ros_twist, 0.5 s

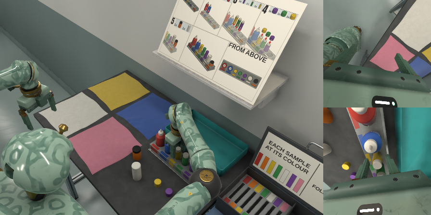R 645 -158 69, 0 0 -100, 94 -34 0, 46. L 438 331 221, 0 -1 -100, 100 0 0, 110. Base. Camera -45 -443 962, 67 35 -66, 46 -89 0

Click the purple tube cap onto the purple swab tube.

right_twist: {linear: {x: -0.078, y: -0.018, z: 0.104}, angular: {x: 0.00, y: 0.00, z: 0.00}}
right_gripper: {position: 0.046}
left_twist: {linear: {x: 0.000, y: 0.000, z: 0.000}, angular: {x: 0.00, y: 0.00, z: 0.00}}
left_gripper: {position: 0.110}
cmd_vel: {linear: {x: 0.000, y: 0.000}, angular: {z: 0.000}}
